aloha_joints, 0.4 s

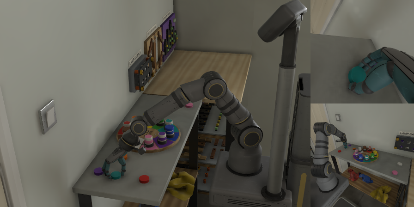R joints -27 26 -3 96 15 21 -19, 530 244 12, 0 0 -100, 85 53 0, 37, tips 12 14 105, 18 63 105, 4 64 106. Torso joints 447. Base. Camera -4 1459 952, 26 -86 -44, -96 -27 -4
[-0.463, 0.454, -0.044, 1.683, 0.265, 0.373, -0.339, 0.46, 0.012, 0.014, 0.105, 0.018, 0.063, 0.105, 0.004, 0.064, 0.106, 0.447, 0.000, 0.000, 0.000]

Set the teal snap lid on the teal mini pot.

[-0.473, 0.410, -0.064, 1.673, 0.247, 0.431, -0.317, 0.21, 0.017, 0.052, 0.090, 0.017, 0.039, 0.097, 0.004, 0.051, 0.101, 0.447, 0.000, 0.000, 0.000]
